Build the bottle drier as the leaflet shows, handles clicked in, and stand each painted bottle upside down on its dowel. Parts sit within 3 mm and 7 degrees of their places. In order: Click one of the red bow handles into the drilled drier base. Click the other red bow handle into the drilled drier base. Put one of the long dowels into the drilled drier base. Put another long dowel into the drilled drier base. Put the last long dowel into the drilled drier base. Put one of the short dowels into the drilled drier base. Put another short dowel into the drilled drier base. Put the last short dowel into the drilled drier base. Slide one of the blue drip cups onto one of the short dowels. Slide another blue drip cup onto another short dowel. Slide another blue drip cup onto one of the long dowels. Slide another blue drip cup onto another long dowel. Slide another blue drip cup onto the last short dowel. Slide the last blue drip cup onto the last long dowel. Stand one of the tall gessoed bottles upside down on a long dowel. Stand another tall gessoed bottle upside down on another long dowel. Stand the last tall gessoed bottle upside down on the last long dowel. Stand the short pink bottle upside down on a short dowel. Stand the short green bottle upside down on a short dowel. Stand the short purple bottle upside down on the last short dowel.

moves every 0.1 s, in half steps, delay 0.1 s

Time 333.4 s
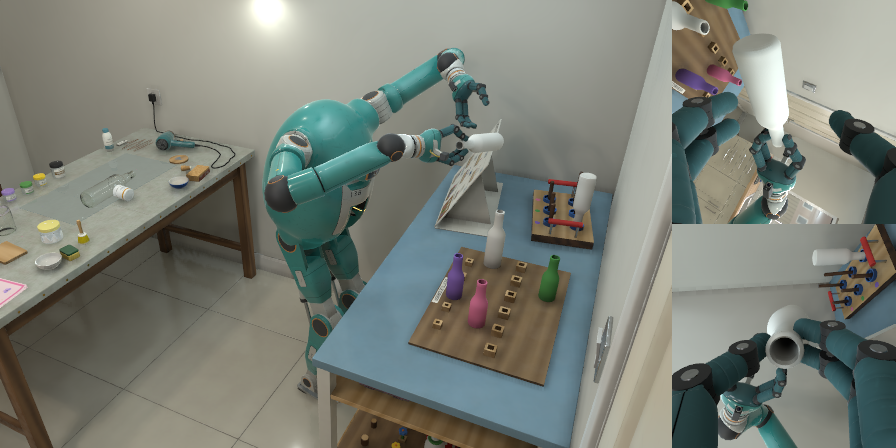C531 R584654616588517545486599490016t500483645i512515645m488517646e463670575 L603646657525537411532409472071t500545646i512457646m488456647e602643780

R493494500512498493500
R497496500506498495500
hold
hold
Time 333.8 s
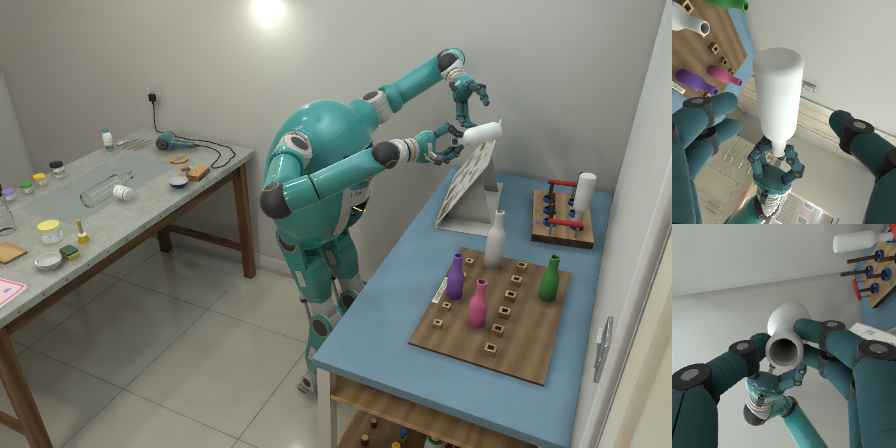C531 R580651617588504548493600505016t500483645i512515645m488516646e461675575 L603646657525537411532410472071t500545646i512457646m488456647e602643780

hold
L507506492498504501500
L515512486496510505500
Rt500522489i500486495 L521516485495512506500
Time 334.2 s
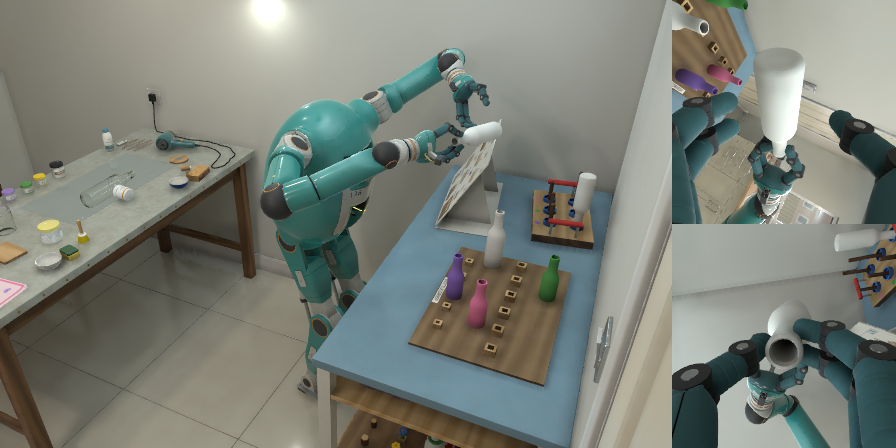C531 R580651617588504548493600505016t500483645i512515645m488516646e461675575 L603646656524536410532409472071t500545646i512457646m488456647e602643780

L522516486495512506500
L520516483494512505500
L515514476495508504500
L509514468497504502500
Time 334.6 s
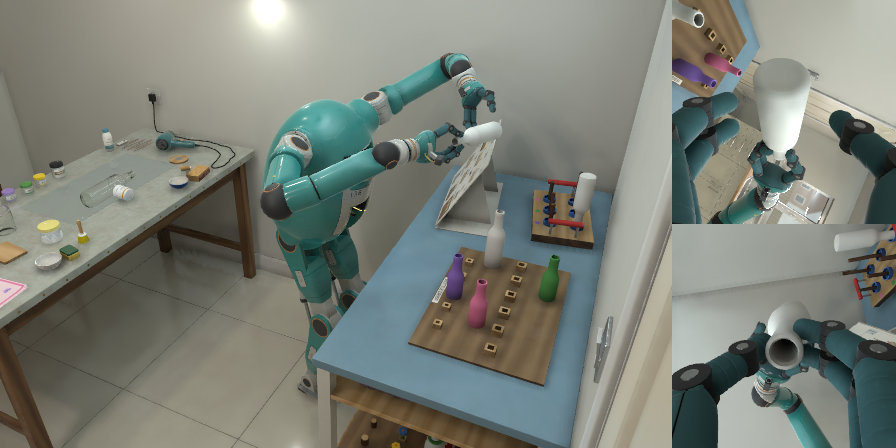C531 R581651617588504548493600505016t500483645i512515645m488516646e461675575 L607650653515535407533410472071t500545646i512457646m488456647e604647779

L505514464
L503512468
L502508476
L500506487
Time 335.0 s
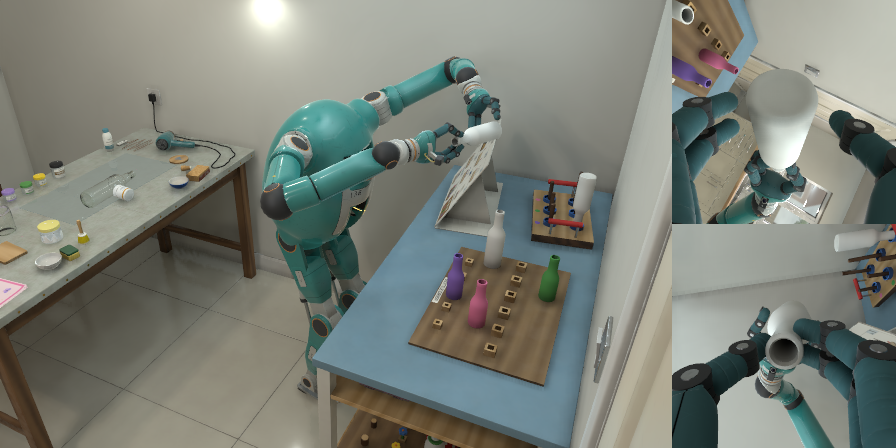C531 R581651617588504548493600505016t500483645i512515645m488516646e461675575 L609653645512533406534410473071t500545646i512457646m488456647e607649773

L500502497
R498500501502500499500
Lt500496500i500504500m500504500
Lt500495500i500505500m500505500
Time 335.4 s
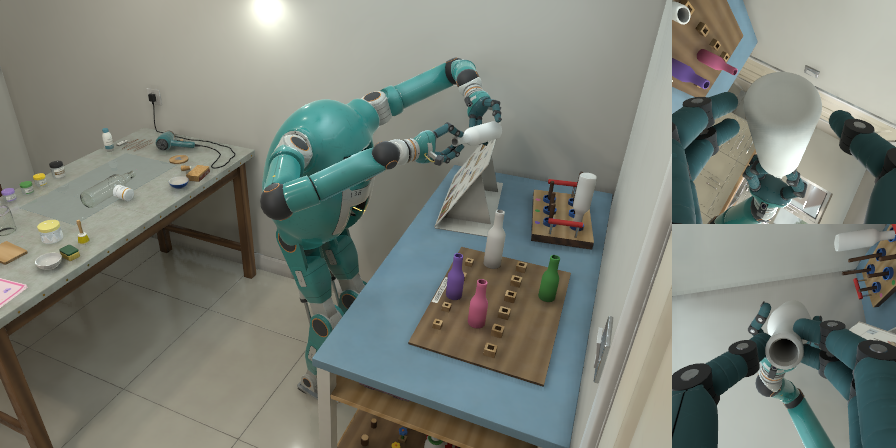C531 R580651617588504548493600505016t500483645i512515645m488516646e461675575 L609654644512533406534410473071t500545646i512457646m488456647e608649771

Lt500495500i500505500m500505500
Lt500495500i500505500m500505500
Lt500495500i500505500m500505500
Lt500495500i500505500m500505500
